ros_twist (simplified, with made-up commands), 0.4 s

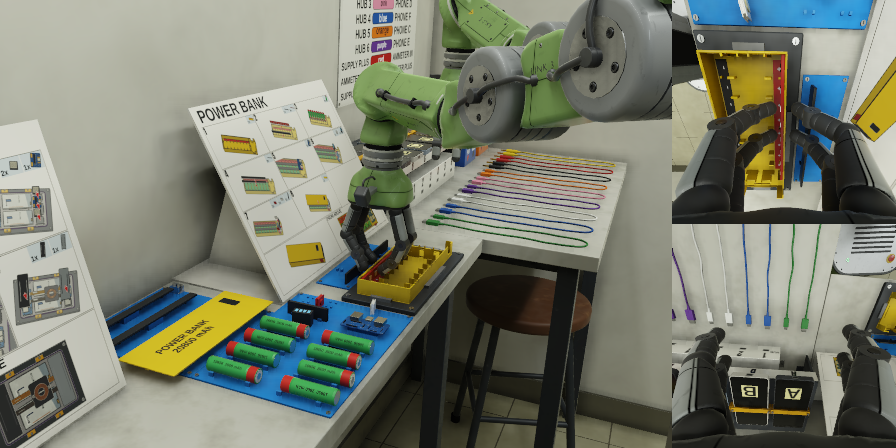R 328 -514 144, 0 0 -100, 0 100 0, 126, tips 18 -74 147, 18 74 147, -18 74 147, -18 -75 146. L 374 -151 31, 0 0 -100, 99 -11 0, 15, tips 18 15 147, 18 -16 146, -18 -15 147, -18 15 147. Base. Camera 127 829 420, 29 -90 -31, -95 -32 3

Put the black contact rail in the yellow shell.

right_twist: {linear: {x: 0.000, y: 0.000, z: 0.000}, angular: {x: 0.00, y: 0.00, z: 0.00}}
right_gripper: {position: 0.126}
right_thumb: {thumb_x: 0.000, thumb_y: 0.000, thumb_z: 0.000}
right_index: {index_x: 0.000, index_y: 0.000, index_z: 0.000}
right_middle: {middle_x: 0.000, middle_y: 0.000, middle_z: 0.000}
right_ring: {ring_x: 0.000, ring_y: 0.000, ring_z: 0.000}
left_twist: {linear: {x: 0.002, y: -0.003, z: 0.033}, angular: {x: 0.01, y: 0.03, z: 0.00}}
left_gripper: {position: 0.015}
left_thumb: {thumb_x: 0.000, thumb_y: 0.000, thumb_z: 0.000}
left_index: {index_x: 0.000, index_y: 0.000, index_z: 0.000}
left_middle: {middle_x: 0.000, middle_y: 0.000, middle_z: 0.000}
left_ring: {ring_x: 0.000, ring_y: 0.000, ring_z: 0.000}
cmd_vel: {linear: {x: 0.000, y: 0.000}, angular: {z: 0.000}}
